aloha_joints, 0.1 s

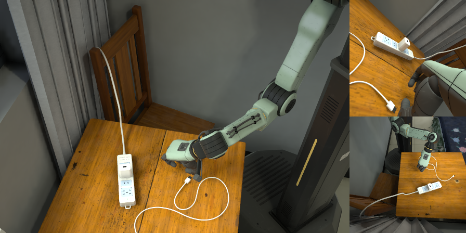R joints -100 18 84 -38 -98 61, 111 525 704, 8 -20 -98, 88 47 -2, 21, tips 22 27 129, 23 81 130, 8 52 90, -14 48 80. Torso joints 564. Camera -573 1049 1888, 56 -40 -73, -56 -83 2
[-1.743, 0.313, 1.460, -0.659, -1.711, 1.062, 0.18, 0.022, 0.027, 0.129, 0.023, 0.081, 0.130, 0.008, 0.052, 0.090, -0.014, 0.048, 0.080, 0.564]

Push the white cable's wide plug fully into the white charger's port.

[-1.802, 0.340, 1.362, -0.707, -1.807, 1.140, 0.14, 0.022, 0.030, 0.129, 0.023, 0.080, 0.130, 0.008, 0.052, 0.090, -0.014, 0.048, 0.080, 0.564]
